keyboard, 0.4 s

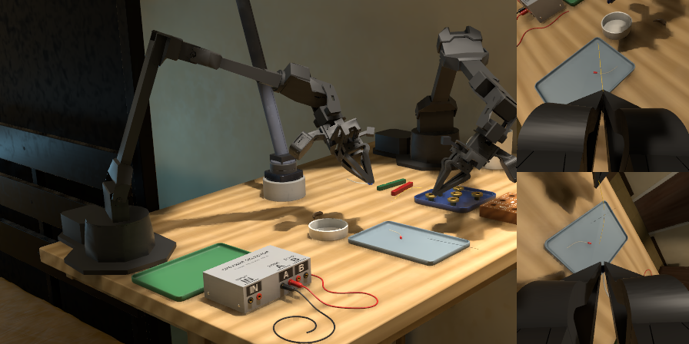R 191 447 1517, 38 76 -53, 3 -59 -81, 3. L 328 475 1503, -63 77 -8, 3 13 99, 0. Camera 565, -1 27 96, 100 6 0

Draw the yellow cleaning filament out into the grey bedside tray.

R> a39 f13 w9 i14 e5 l5 x3 L> a6 f6 s1 i1 q3 l1
